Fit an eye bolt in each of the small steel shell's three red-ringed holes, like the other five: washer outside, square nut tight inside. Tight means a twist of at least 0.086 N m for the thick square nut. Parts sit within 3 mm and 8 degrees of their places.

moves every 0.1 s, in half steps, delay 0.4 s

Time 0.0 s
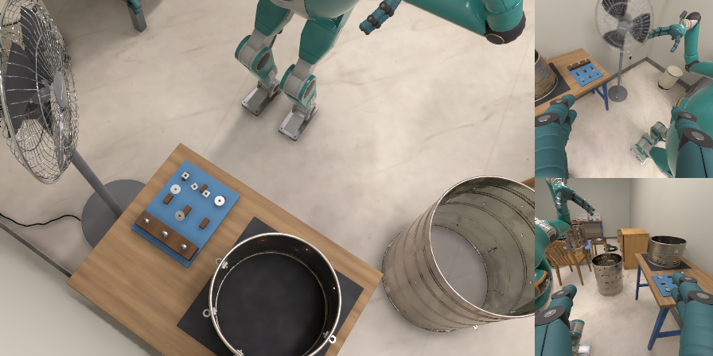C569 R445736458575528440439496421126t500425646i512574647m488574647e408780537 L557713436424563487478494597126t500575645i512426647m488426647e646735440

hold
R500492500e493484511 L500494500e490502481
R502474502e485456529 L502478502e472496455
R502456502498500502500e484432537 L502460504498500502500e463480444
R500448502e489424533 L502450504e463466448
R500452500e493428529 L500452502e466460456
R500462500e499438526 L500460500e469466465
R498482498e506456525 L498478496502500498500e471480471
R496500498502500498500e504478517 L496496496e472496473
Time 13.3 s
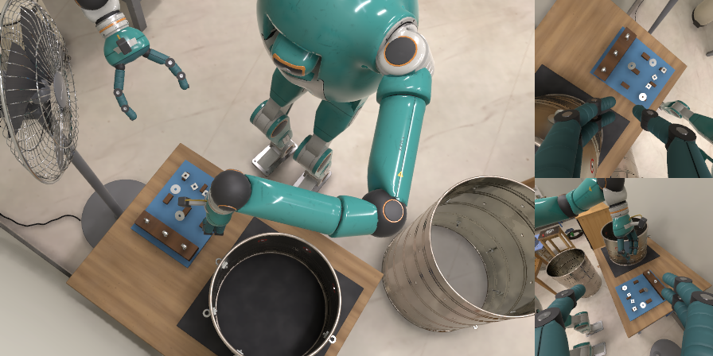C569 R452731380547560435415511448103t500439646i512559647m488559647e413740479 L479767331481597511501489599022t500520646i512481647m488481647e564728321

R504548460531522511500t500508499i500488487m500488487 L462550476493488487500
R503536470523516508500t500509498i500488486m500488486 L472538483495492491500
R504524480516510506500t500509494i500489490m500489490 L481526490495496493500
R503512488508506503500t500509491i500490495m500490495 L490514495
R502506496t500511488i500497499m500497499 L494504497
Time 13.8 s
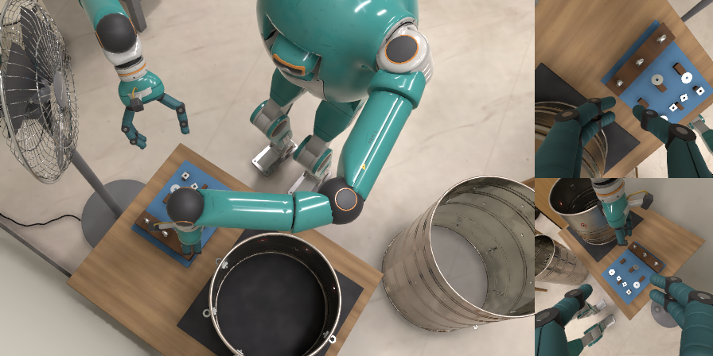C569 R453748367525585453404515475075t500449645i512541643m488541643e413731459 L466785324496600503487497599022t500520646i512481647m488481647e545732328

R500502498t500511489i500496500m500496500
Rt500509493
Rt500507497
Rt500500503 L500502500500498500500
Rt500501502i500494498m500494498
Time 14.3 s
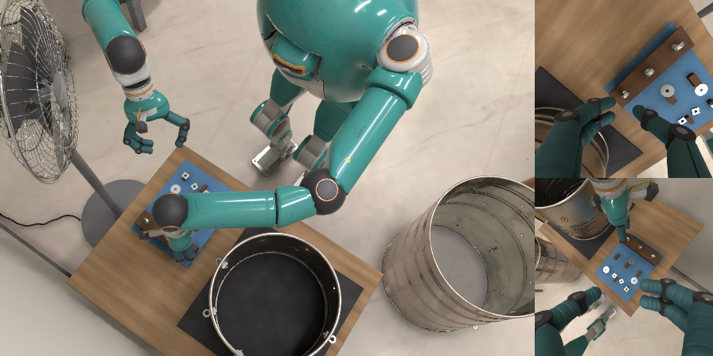C569 R453753363519590460402514484043t500467632i512527631m488527631e416730450 L462790321500600500484500599022t500520646i512481647m488481647e536732333

Rt500503500i500499500m500499500
Rt500504498i500501500m500501500
hold
L500502500
L500516500500502500500
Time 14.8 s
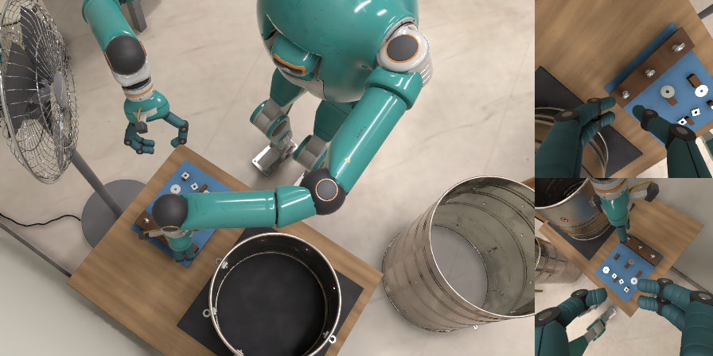C569 R453753363519590460402514484033t500472631i512522630m488522630e416730450 L462790322500600500483500599022t500520646i512481647m488481647e536732333

L502532502
L502540502
L500540500500500498500
L500534500
L500524500
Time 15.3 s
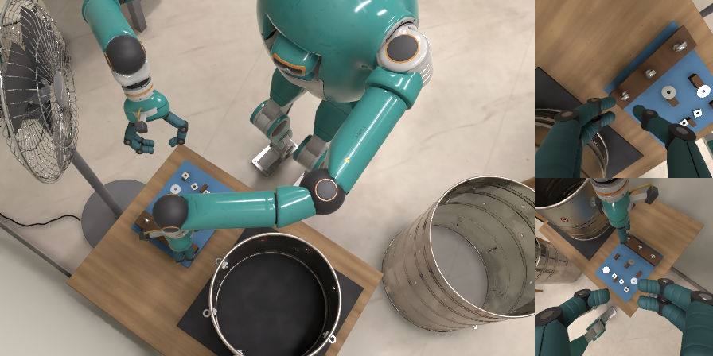C569 R453753363519590460402514484033t500475630i512524630m488524630e416730450 L462793322500600500484500599022t500520646i512481647m488481647e536734333

L500512500
L500504500
hold
Lt500494500i500505500m500505500
hold
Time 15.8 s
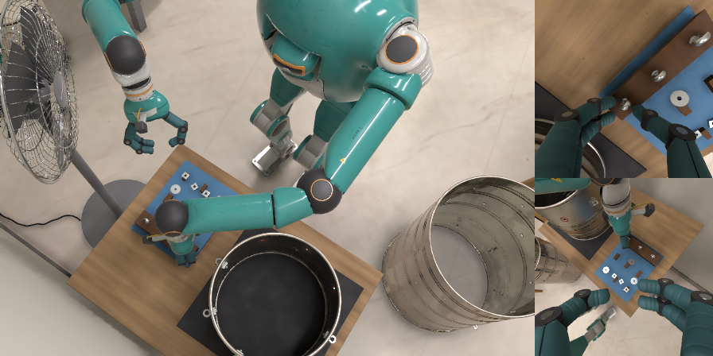C569 R453753363519590460402514484033t500475630i512524630m488524630e416730450 L462801322501600500484500599022t500520646i512481647m488481647e535737335

Lt500494500i500505500m500505500
Lt500494500i500505500m500505500
Lt500494500i500505500m500505500
Lt500494500i500505500m500505500
Lt500494500i500505500m500505500
Li500505500m500505500
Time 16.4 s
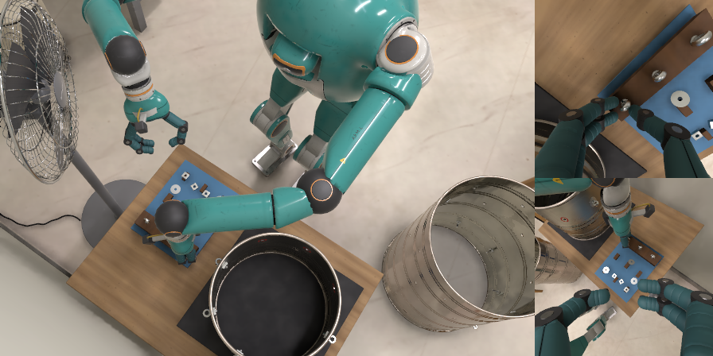C569 R453753363519590460402514484033t500475630i512524630m488524630e416730450 L462801322501600500484500599010t500514646i512486647m488486647e535737335

Lt500499500i500501500m500505500
Lt500494497i500504498m500503498
Lt500490495i500508496m500505497
hold
Lt500495497i500504498m500500499
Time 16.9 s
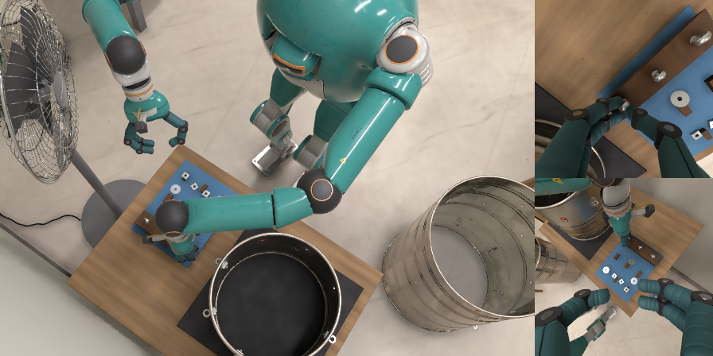C569 R453753363519590460402514484033t500475630i512524630m488524630e416730450 L462801322501600500484500599000t500508647i512491648m488493647e535737335

L500496500t500496498
L500490500
L500482500i500505498m500501500
L500474500
R502504500502500500500 L500468500
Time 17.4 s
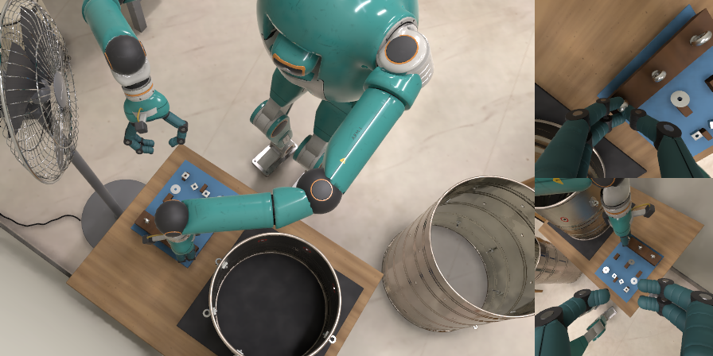C569 R453753363519590460402514484033t500475630i512524630m488524630e416730450 L462801322501600500484500599000t500505645i512491647m488495645e535737335

R506510499504502500500 L500462500
R513518495506504503500 L504454500503500506500
R517524494506506503500 L508442503511500515500
R521532494508506503500 L515434508520500526500t500495498
R523538492512506503500 L519432510525500537500t500494497i500507497m500502499
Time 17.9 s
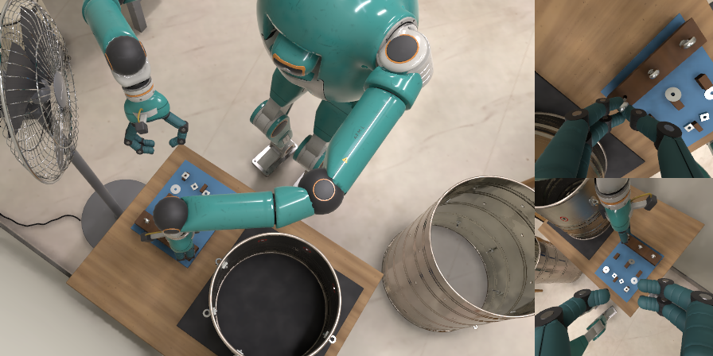C569 R454754363519590461402514484033t500475630i512524630m488524630e416730449 L463794322501600500484500599000t500505645i512491647m488495645e536734333

R527544491512508503500 L523432510528500543500t500493497i500508497m500503499
R531548489514510505500 L523432512530502543500t500492496i500509496m500504498e589524477
R531552489514510505500 L523432512530502543500t500490495i500510496m500505498
R531550487514510505500 L521432512530500543500t500490495m500506498
R531552487516510504500 L521434510530500543500m500505498
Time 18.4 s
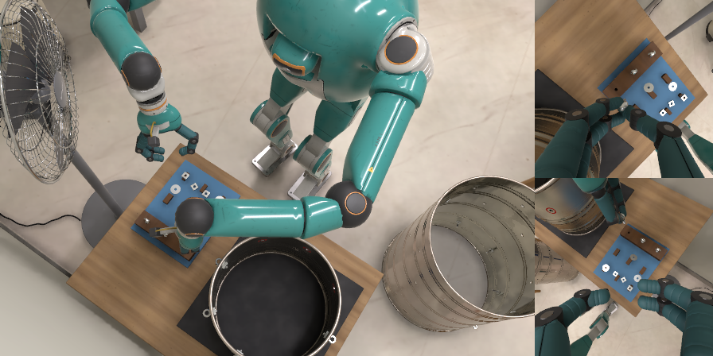C569 R459761362515593467401512490033t500475630i512524630m488524630e418732445 L465778324479597514486483597000t500505645i512491646m488495645e549732326

R533550487514510503500 L521434510530502543500t500489495
R531552489514510505500 L521436512530502543500m500505498
R531552489514508505500 L521436514528500543500
R531552487514508505500 L521436512528500543500i500511496
R533552487514510503500 L521434512530502543500
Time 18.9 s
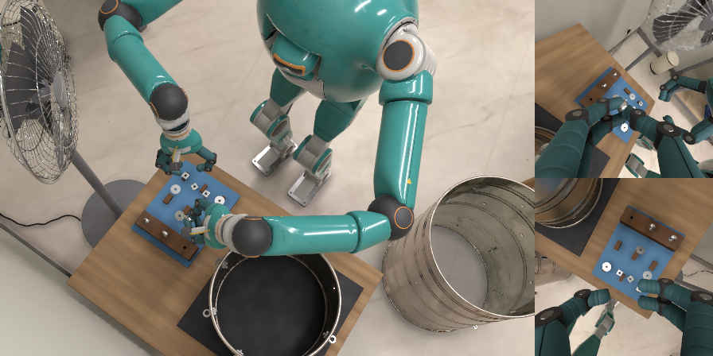C569 R467775359508597479400509501033t500475630i512524630m488524630e425736435 L471759328444573538500454589000t500504644i512492646m488497645e571738322

R531548489514510503500 L519436514530502543500
R527544493512508505500 L517436514530500543500m500506497
R523538492510506505500 L517440514528500541500
R519532492508506503500 L515446512525500537500
R517524494508506501500 L511458509519502528500
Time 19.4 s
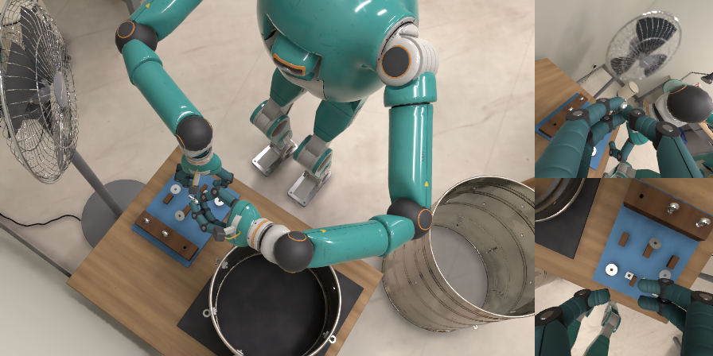C569 R476791355502600493401503511033t500475630i512524630m488524630e436742423 L477738332421529555526435572000t500504645i512491647m488496645e585752326

R512518497506504501500 L507470509514502521500
R506512499 L506482505509500513500
R504506498 L502490502503500506500
R502502498500500500500 L500496502502500502500
hold
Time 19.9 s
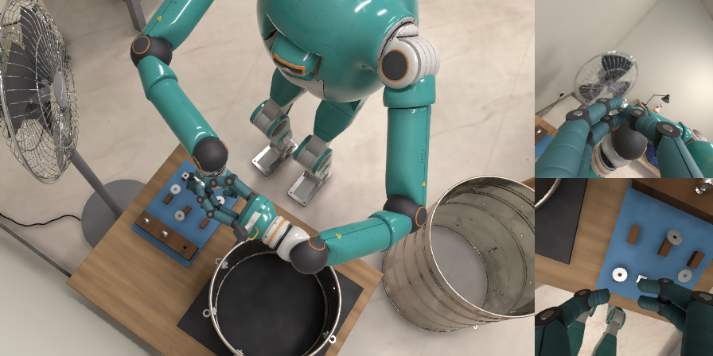C569 R481799354500600501401500517033t500475630i512524630m488524630e443744418 L481724334418493557546432558000t500504645i512491647m488497645e586764333

hold
hold
hold
hold
R500516496500498502500
R503534494502498504500
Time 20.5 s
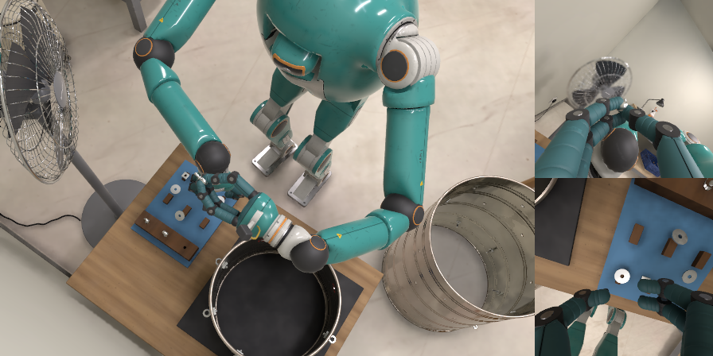C569 R482799354500600501401499517033t500475630i512524630m488524630e444745418 L481722335418490557548433556000t500504645i512491647m488497645e586765333

R503542494502498504500
R501540494500498504500
R498530496
R500520500e502502500
R500510500e498498500
R500504500
hold
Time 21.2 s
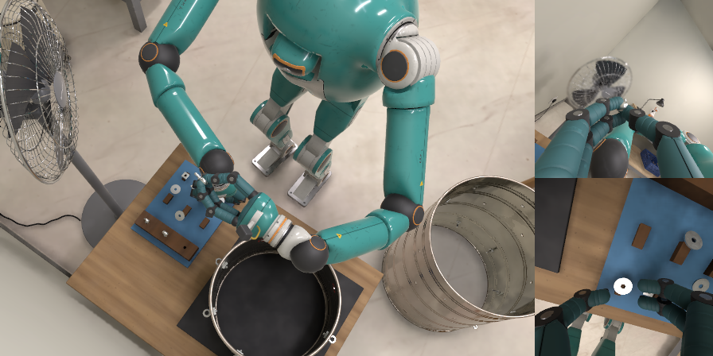C569 R482807352497600501401497515033t500475630i512524630m488524630e447748417 L481722335418490557548433556000t500504645i512491647m488497645e586765333

R500498500
hold
Rt500504500i500495500m500495500
hold
Rt500504500
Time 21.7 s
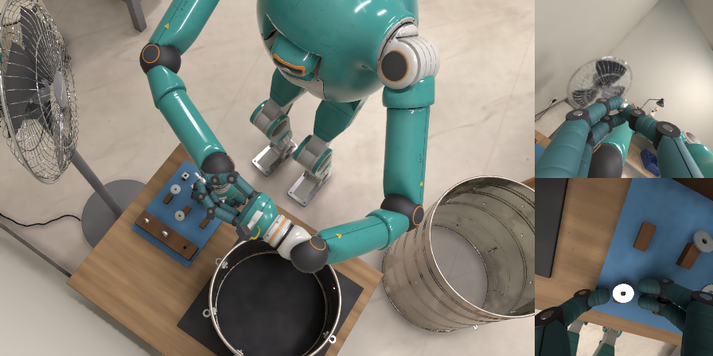C569 R482810352496600501401496515033t500475630i512524630m488524630e447748417 L481722335418490557548433556000t500504645i512491647m488497645e586765333

Rt500503500i500495500m500495500
Ri500495500m500495500
Rt500503499i500495500m500495500
Rt500503499i500495500m500495500
Rt500504500i500495500m500495500
Rt500499500i500499500m500500499
